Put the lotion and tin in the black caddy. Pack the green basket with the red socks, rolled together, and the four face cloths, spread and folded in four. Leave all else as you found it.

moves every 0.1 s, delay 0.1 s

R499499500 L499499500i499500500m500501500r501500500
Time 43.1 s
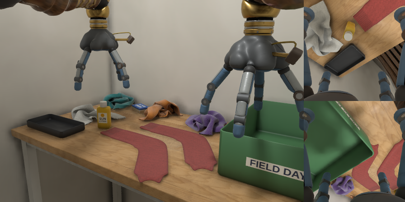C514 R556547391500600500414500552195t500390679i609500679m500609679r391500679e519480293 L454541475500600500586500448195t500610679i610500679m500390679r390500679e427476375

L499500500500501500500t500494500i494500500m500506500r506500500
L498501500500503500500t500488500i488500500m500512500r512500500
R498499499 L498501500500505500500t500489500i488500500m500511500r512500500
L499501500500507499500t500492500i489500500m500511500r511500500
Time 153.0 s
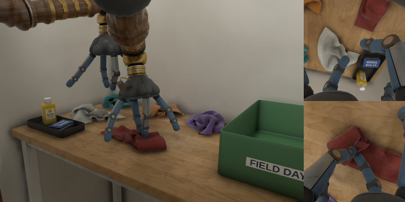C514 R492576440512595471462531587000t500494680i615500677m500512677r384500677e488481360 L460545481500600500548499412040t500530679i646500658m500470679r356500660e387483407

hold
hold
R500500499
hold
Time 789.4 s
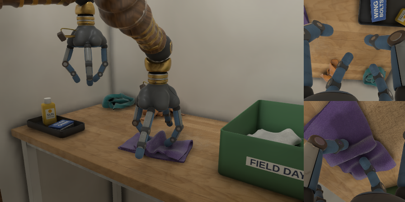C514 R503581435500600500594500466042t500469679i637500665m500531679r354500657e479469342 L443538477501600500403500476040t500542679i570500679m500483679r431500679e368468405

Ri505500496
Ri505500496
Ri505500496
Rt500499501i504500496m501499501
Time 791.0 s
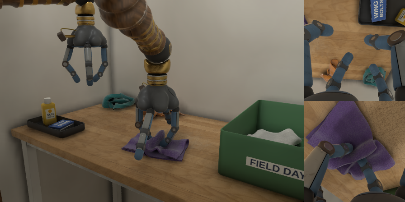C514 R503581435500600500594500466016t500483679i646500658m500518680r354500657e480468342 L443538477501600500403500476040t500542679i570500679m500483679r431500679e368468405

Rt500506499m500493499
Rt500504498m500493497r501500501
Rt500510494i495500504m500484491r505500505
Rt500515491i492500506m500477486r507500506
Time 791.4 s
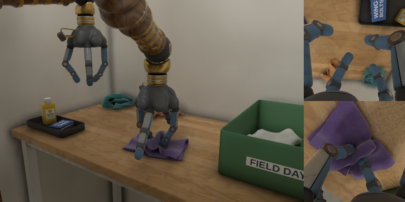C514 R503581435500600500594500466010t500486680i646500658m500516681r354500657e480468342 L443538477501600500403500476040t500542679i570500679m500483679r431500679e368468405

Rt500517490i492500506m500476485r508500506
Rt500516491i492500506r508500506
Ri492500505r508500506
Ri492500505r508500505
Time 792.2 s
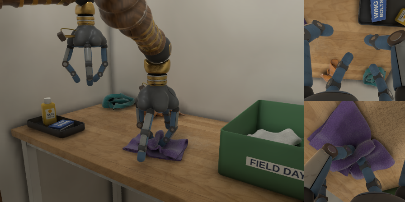C514 R503581435500600500594500466006t500488679i627500670m500513679r373500671e480469342 L443538477501600500403500476040t500542679i570500679m500483679r431500679e368468405

Ri493500504
Ri493500504r504500502
Ri494500503r503500501
Rr503500501
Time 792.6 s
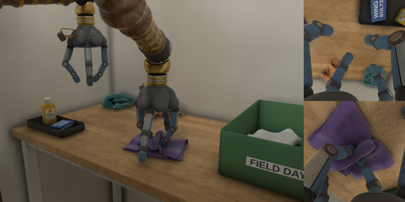C514 R503581435500600500594500466006t500488679i619500675m501513679r381500676e480469342 L443538477501600500403500476040t500542679i570500679m500483679r431500679e368468405

Rr503500501
hold
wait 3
R500499498
R500496498
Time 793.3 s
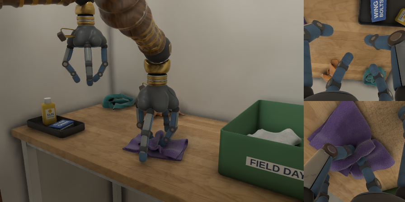C514 R503581435500600500594500466006t500488679i616500677m501513679r384500677e480469342 L443538477501600500403500476040t500542679i570500679m500483679r431500679e368468405

R500493499
R500490499
R500488499
R499487499
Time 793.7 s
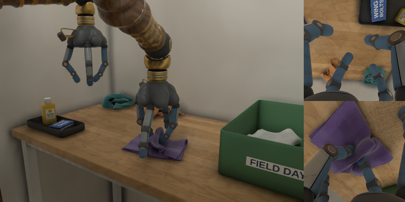C514 R503578435500600500594500466006t500488679i616500677m501513679r384500677e479469341 L443538477500600500403500476040t500542679i570500679m500483679r431500679e368468405

R500486499
R500486499
R500487499e494500499
R500487499
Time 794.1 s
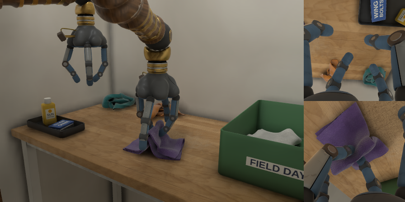C514 R503572435500600500594500466005t500488679i616500677m500513679r384500677e477469339 L443538477500600500403500476040t500542679i570500679m500483679r431500679e368468405

R500487500
R499489499
R500492499
R500494499
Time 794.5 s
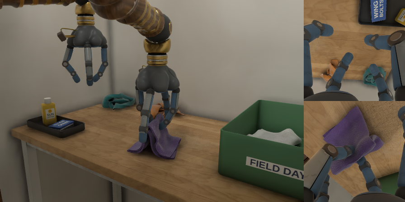C514 R503567435500600500594500466005t500488679i616500677m500513679r384500677e474468338 L443538477501600500403500476040t500542679i570500679m500483679r431500679e368468405

hold
hold
hold
hold
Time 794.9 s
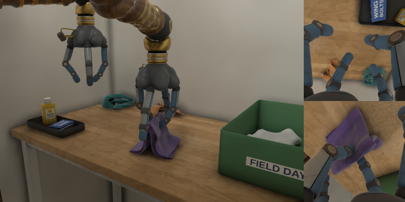C514 R503566435500600500594500466005t500488679i616500677m500513679r384500677e474468338 L443538477500600500403500476040t500542679i570500679m500483679r431500679e368468405

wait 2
R500496499500501500500
R501492500
R502489500500501500500
R502487501500502500500
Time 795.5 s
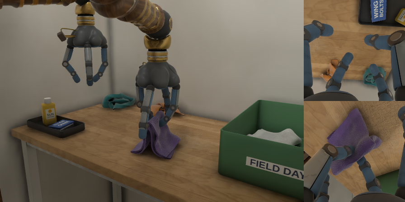C514 R503564435500600500594500465005t500488679i616500677m500513679r384500677e474468338 L443538477501600500403500476040t500542679i570500679m500483679r431500679e368468405

R502485501500503500500
R503483501500502500500
R503482501500502500500
R503482501500503500500
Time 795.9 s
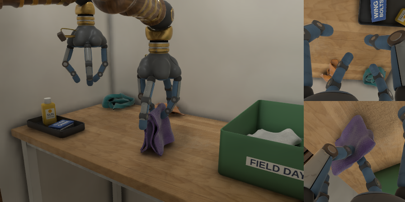C514 R504559436500600500593500462005t500488679i616500677m501513679r384500677e474468338 L443538477500600500403500476040t500542679i570500679m500483679r431500679e368468405

R503483501500503500500
R503483501500502500500
R502484501500502500500
R502485501500502500500
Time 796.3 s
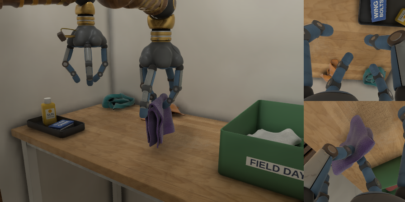C514 R506550437500600500591500458005t500488679i616500677m501513679r384500677e474468337 L443538477500600500403500476040t500542679i570500679m500483679r431500679e368468405

R502489501m499477486
R501492500499501500500
hold
R500498499
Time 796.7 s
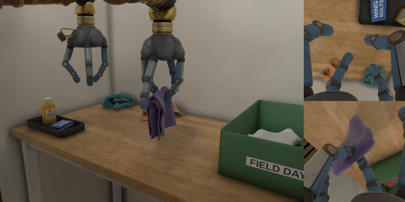C514 R507545437500600500590500456005t500488679i616500677m501513679r384500677e474468338 L443538477501600500403500476040t500542679i570500679m500483679r431500679e368468405

hold
hold
hold
hold
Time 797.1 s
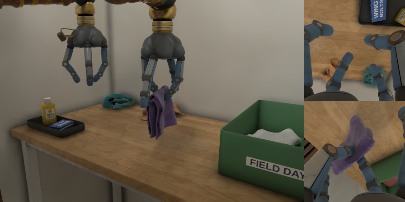C514 R507545437500600500590500456005t500488679i616500677m501513679r384500677e474468338 L443538477500600500403500476040t500542679i570500679m500483679r431500679e368468405

hold
Rt500506498i498500500m499493497r501500500
Ri491500504
Rt500507497i491500504r501500500
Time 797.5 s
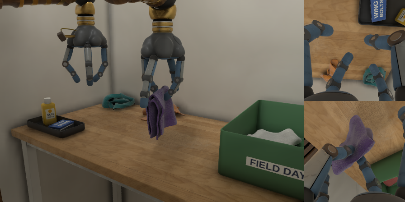C514 R507545437500600500590500456006t500488679i615500677m501514680r385500677e474468338 L443538477500600500403500476040t500542679i570500679m500483679r431500679e368468405

Ri491500503r502500500
Ri494500502
Ri495500501r503500501
Ri495500501r504500501
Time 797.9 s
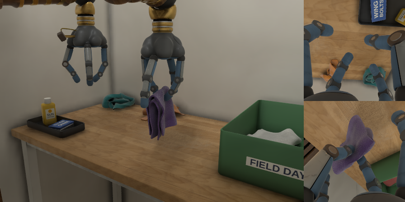C514 R507545437500600500590500456007t500488680i604500681m501515680r388500677e474468338 L443538477500600500403500476040t500542679i570500679m500483679r431500679e368468405

hold
Ri496500501
Ri496500500r503500500
hold
Ri497500500r503500500
Ri496500500r504500501
Ri496500500r504500501 L500499499
Ri496500500r504500501
R500499499i496500500e500507500 L500498499e500507502
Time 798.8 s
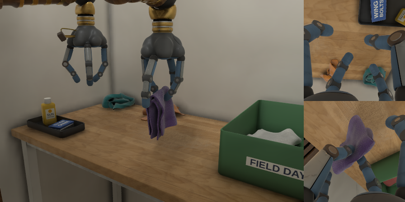C514 R507545437500600500590500456007t500488680i593500682m501515680r397500679e474468338 L443538477500600500403500476040t500542679i570500679m500483679r431500679e368468405

Ri496500500r503500500e500512500 Le500512502
Ri496500500e501514500 Le502515501
Ri496500500r502500500e501515501 Le504516500
Ri496500500r503500500e501518501 Le504518500
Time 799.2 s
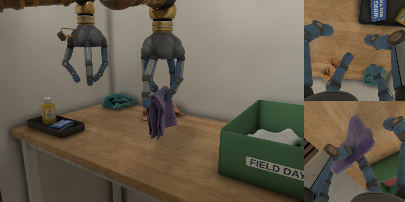C514 R507545437500600500590500456007t500488680i588500682m501515680r401500679e474473338 L443538477501600500403501476040t500542679i570500679m500483679r431500679e368472405

R500499499e502519501 Le505520501
Ri497500500r503500500e503520502 Le505520501
Ri497500500r503500500e503520502 Le506520501
Re504519503 Le506519501
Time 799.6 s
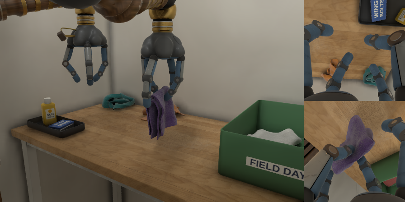C514 R507544437500600500590500456007t500488680i585500682m501515680r404500679e474481338 L443538477501600500403501476040t500542679i570500679m500483679r431500679e368481405

Ri498500499r503500500e504517503 L499500499e506517501
Ri498500499e503514503 Le506515501
Ri498500499r503500500e503512503 L500500499e506512501
R500500499i497500499 Le505509500
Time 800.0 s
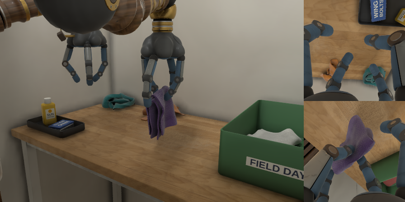C514 R507544437500600500590500456007t500488680i582500681m501515680r407500679e475489339 L443538477501600500403501476040t500542679i570500679m500483679r431500679e370488405

Ri497500499r502500500
Ri496500499r502500500
Ri496500499
Ri496500499
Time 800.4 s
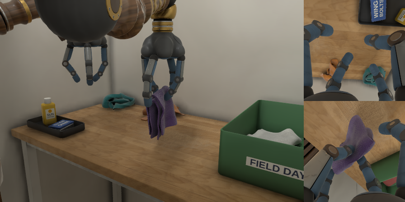C514 R507544437500600500590500456007t500488680i577500680m501515680r409500679e475491339 L443538477501600500403501476040t500542679i570500679m500483679r431500679e371491405

Ri496500499
L500500499
hold
R501500500
R505499502501501500500
R511498505501502500500
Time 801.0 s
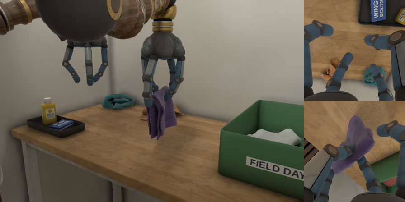C514 R507545437500600500590500456007t500488680i572500679m501515680r410500679e475491340 L443538477500600500403500476040t500542679i570500679m500483679r431500679e371491406

R516498508500502500500
R520498509500503500500
R523497511500503500500
R524497512501503500500
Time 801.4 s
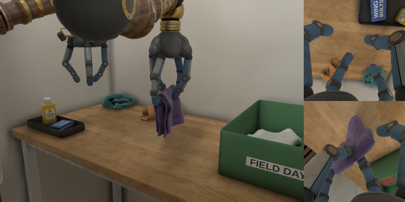C514 R512544440500600500589500454007t500488680i572500679m501515680r410500679e481491344 L443538477501600500403500476040t500542679i570500679m500483679r431500679e371491405

R524497511501504500500
R524496511500504500500
R524496511500503500500
R524497511501502500500
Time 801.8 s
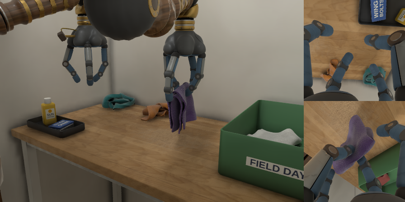C514 R523543446500600500586500449007t500488680i572500679m501515680r410500679e489490350 L443538477500600500403500476040t500542679i570500679m500483679r431500679e371491405

R525498510501502500500
R526499508500502500500
R526499507
R526500506501501500500
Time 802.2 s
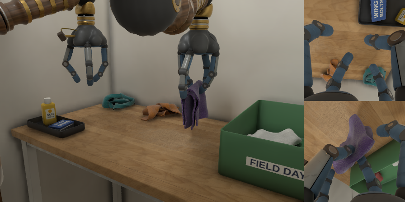C514 R536542452500600500584500445007t500488680i572500679m501515680r410500679e497488356 L443538477500600500403500476040t500542679i570500679m500483679r431500679e371491405

R527500505
R527500505501501500500
R526500505
R526500505
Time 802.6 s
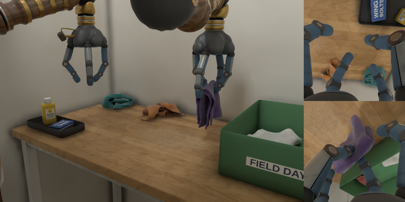C514 R548543455499600501583501444007t500488680i572500679m501515680r410500679e505486361 L443538477500600500403500476040t500542679i570500679m500483679r431500679e371491405

R526500504500501499500
R526500502
R525501499
R524501494
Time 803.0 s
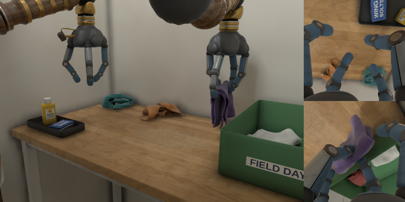C514 R560543457500600500583500444007t500488680i572500679m501515680r410500679e512483365 L443538477500600500403500476040t500542679i570500679m500483679r431500679e371491405

R524501490
R523503488
R523504486
R522505485501500501500
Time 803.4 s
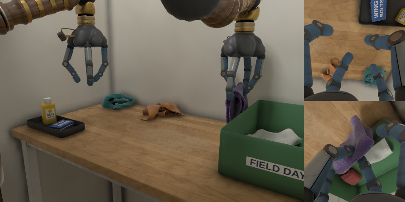C514 R572545453500600500583501444007t500488680i572500679m501515680r410500679e516482365 L443538477500600500403500476040t500542679i570500679m500483679r431500679e371491405

R521507485
R520508486501501501500
R518508487502501501500
R515507489502500501500
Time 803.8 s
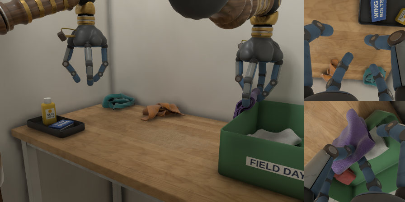C514 R580548448498600501583502444007t500488680i572500679m501515681r410500679e519481364 L443538477500600500403500476040t500542679i570500679m500483679r431500679e371491405

R510507491501500501500
R506504494
R502501497500500500500
hold
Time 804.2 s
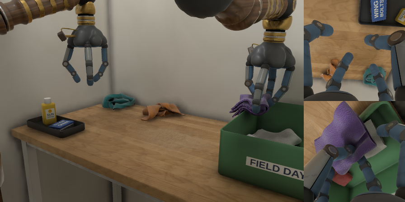C514 R587552444496600504582506443007t500488680i572500679m501515681r410500679e520481363 L444538477500600500403500476040t500542679i570500679m500483679r431500679e371491405

hold
hold
hold
hold
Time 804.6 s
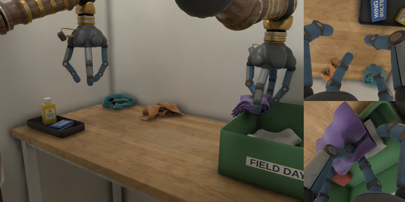C514 R587551443496600504582506443007t500488680i572500679m501515681r410500679e520481363 L443538477500600500403500476040t500542679i570500679m500483679r431500679e371491405

R498499500
hold
hold
hold
R500501499501500501500
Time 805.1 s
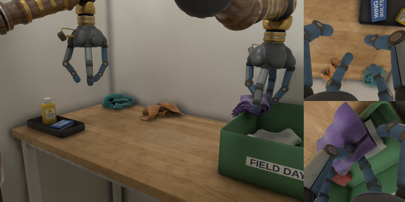C514 R587551444496600503582505443007t500488680i572500679m501515681r410500679e520481363 L444538477500600500403500476040t500542679i570500679m500483679r431500679e371491405

R502504497
R504507496501500502500
R504510496502500503500e509497499
R505511495503500503500
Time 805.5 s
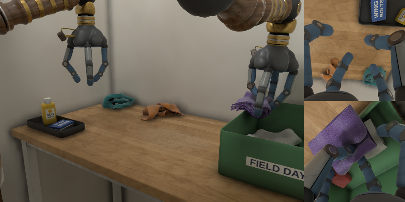C514 R588554443493600505582509443007t500488680i572500679m501515681r410500679e521481363 L443538477500600500403500476040t500542679i570500679m500483679r431500679e371491405

R507512494503500504500
R507512494503500504500
R506512494504500504500
R506512494504500505500
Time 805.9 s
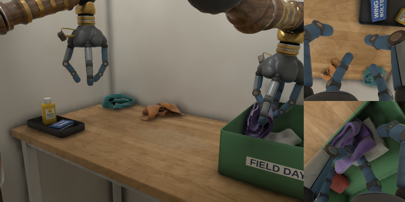C514 R591560441487599509581516444007t500488680i572500679m501515680r410500679e525479362 L444538477500600500403500476040t500542679i570500679m500483679r431500679e371491405

R506512494504500505500
R507511494504500505500
R508510493504500505500
R509509493503500504500
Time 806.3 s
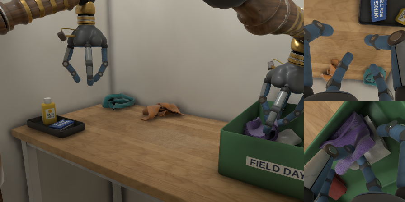C514 R594566438479597515580526445007t500488680i572500679m501514680r410500679e529477363 L444538477500600500403500476040t500542679i570500679m500483679r431500679e371491405

R509508493503500504500
R509507492503500503500
R509505493502500502500
R506503494501500502500
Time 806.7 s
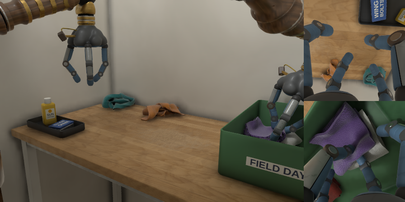C514 R599570435473594519578533447007t500488680i572500679m501514680r410500679e535474364 L444538477500600500403500476040t500542679i570500679m500483679r431500679e371491405

R504501495
R501500497
hold
R499499500
hold
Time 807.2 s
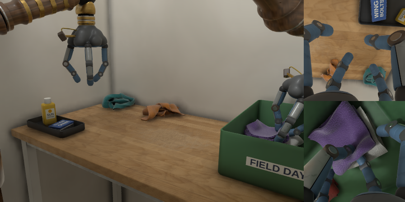C514 R601571434472594520578534447007t500488680i572500679m501514680r410500679e538472364 L444538477500600500403500476040t500542679i570500679m500483679r431500679e371491405

hold
R502498497499500498500
R506498494498500497500
R508498493498500497500
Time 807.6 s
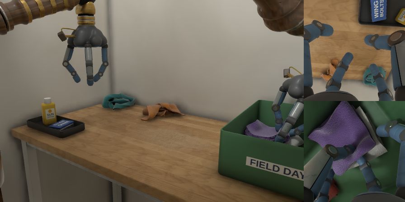C514 R601571434473594519578533447007t500488680i572500679m501514680r410500679e538472364 L444538477500600500403500476040t500542679i570500679m500483679r431500679e371491405

R507498494498500496500
R504498496
hold
hold
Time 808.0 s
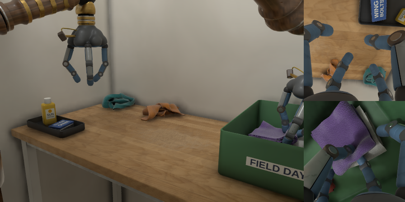C514 R605571431477596516579528446007t500488680i572500679m501515680r410500679e538472364 L444538477500600500403500476040t500542679i570500679m500483679r431500679e371491405

hold
Rt500500499m499504500
hold
Rm499504500
Rm499504500
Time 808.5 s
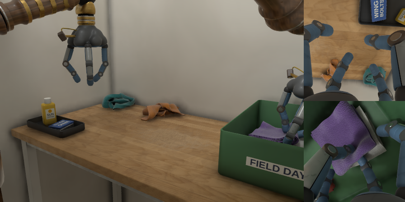C514 R605571431477596516579528446012t500487680i572500679m501519681r410500679e538472364 L444538477500600500403500476040t500542679i570500679m500483679r431500679e371491405

Rm499504500
Rm500504500
Rm500504500
Rm500504500
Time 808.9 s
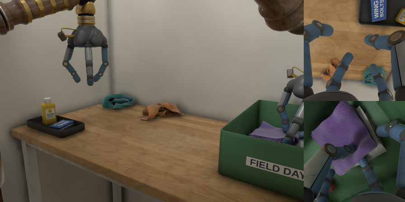C514 R605571431477596516579528446016t500487679i572500679m500523681r410500679e538472364 L444538477500600500403500476040t500542679i570500679m500483679r431500679e371491405

Rm500504500
Rm500504500
Rm500504500
Rm500504500
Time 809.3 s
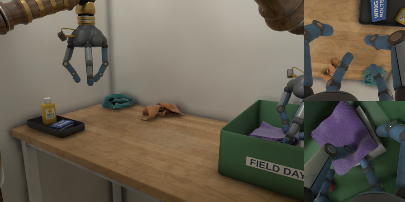C514 R605571431477596516579528446021t500487679i572500679m500528681r410500679e538472364 L444538477500600500403500476040t500542679i570500679m500483679r431500679e371491405

Rm500504500
R500497498499500499500m500504500
R502495496498500497500m500504500
R503492494497500495500m500504500
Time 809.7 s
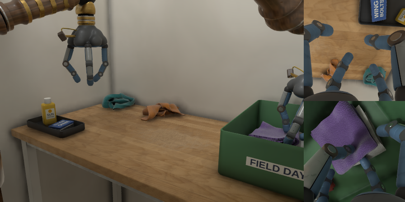C514 R606570431478596515580527446026t500487679i572500679m500533681r410500679e538472364 L444538477500600500403500476040t500542679i570500679m500483679r431500679e371491405

R503489493496500494500m500504500
R502484494496501494500m500504500
R500480496496501494500m500504500
R498478499496500494500m500504500
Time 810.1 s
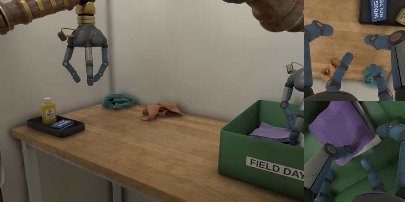C514 R607566428486598511581518444030t500487679i572500679m500537681r410500679e534475361 L444538477500600500403500476040t500542679i570500679m500483679r431500679e371491405

R495479500496499496500m500504499
R491481503497500497500m500504499
R487482506498500497500m500504499
R485483507498500498500m500504499
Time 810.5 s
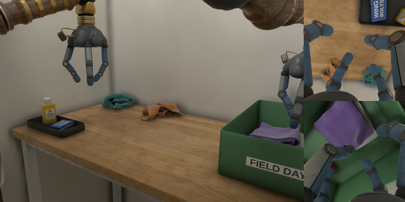C514 R605556429494600506582508443035t500488679i572500679m500542680r410500679e529478359 L444538477500600500403500476040t500542679i570500679m500483679r431500679e371491405

R485483507498500499500
R484484507498500499500m500501500
R484484507499500498500e496502499
R484483507499500498500e497502499
